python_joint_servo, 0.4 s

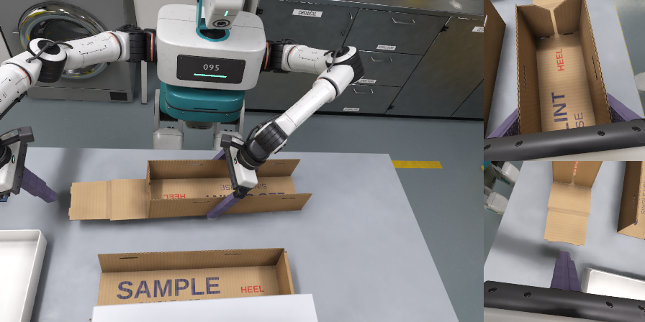R joints 117 38 -120 31 -46 106 -101, 559 -388 950, -4 37 -93, 99 12 1, 0. L joints 128 20 -126 86 -32 52 -43, 510 -2 899, 6 -48 -88, -99 -12 0, 120. Torso joints 195. Base. Camera 1046 -98 1775, -59 18 -79, 8 98 16
right.servo_j([2.035, 0.656, -2.100, 0.548, -0.801, 1.850, -1.770])
right.gripper.move(0.000)
left.servo_j([2.228, 0.353, -2.203, 1.505, -0.567, 0.909, -0.744])
left.gripper.move(0.120)
torso.move(0.195)
base.move(0.000, 0.000, 0.000)

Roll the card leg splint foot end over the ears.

right.servo_j([1.999, 0.762, -2.139, 0.789, -0.660, 1.684, -1.457])
right.gripper.move(0.040)
left.servo_j([2.223, 0.362, -2.202, 1.513, -0.568, 0.895, -0.750])
left.gripper.move(0.115)
torso.move(0.197)
